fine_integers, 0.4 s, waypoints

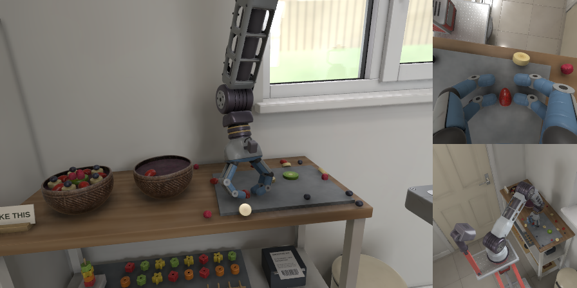R 439 -430 18, -6 34 -94, 98 17 -1, 28, tips 18 -22 131, 18 22 130, -18 22 130, -18 -22 130. Camera 559 118 329, -8 -95 -29, -99 10 -5
43912,-42951,1784,-18364,-21838,-3170,2760,1842,-2191,13099,1842,2169,13026,-1842,2179,13031,-1842,-2182,13033

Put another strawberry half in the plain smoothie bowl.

43923,-42844,1723,-18313,-21925,-3184,1773,1842,-1691,12999,1842,1669,13026,-1842,1679,13031,-1842,-1682,13033
